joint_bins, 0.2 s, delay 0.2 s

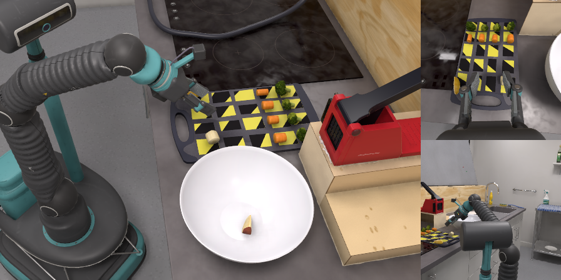R joints -20 -7 67 21 80 154, 442 231 1013, 45 55 -70, 77 -64 -1, 48. Torso joints 67. Camera 803 -348 1708, -32 55 -78, 83 56 6

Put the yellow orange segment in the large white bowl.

107 117 147 125 117 131 128 128
